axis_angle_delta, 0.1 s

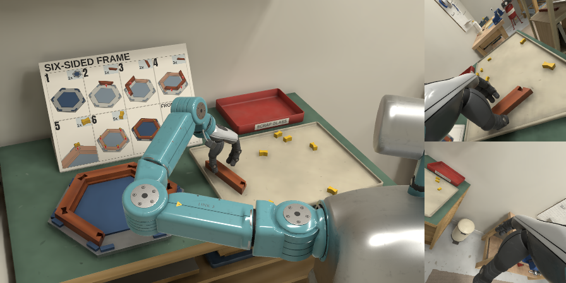R 371 -333 300, 0 0 -100, 100 0 0, 96, tips 15 -12 123, 21 106 124, 4 106 125. L 485 359 58, -1 0 -100, -61 79 1, 42, tips 15 -18 124, 21 -75 125, 4 -75 126. Base. Camera -648 448 891, 83 -4 -56, -3 -100 3

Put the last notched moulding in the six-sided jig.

right position: 0.0 0.0 0.0
left position: 0.6 -1.2 -0.4; rotation: 0.19 -0.76 -0.62 0.6; gripper: 4.1; thumb: 0.0 0.0 0.0; index: 0.0 0.1 0.0; middle: 0.0 0.0 0.0
base: 0.0 0.0 0.0
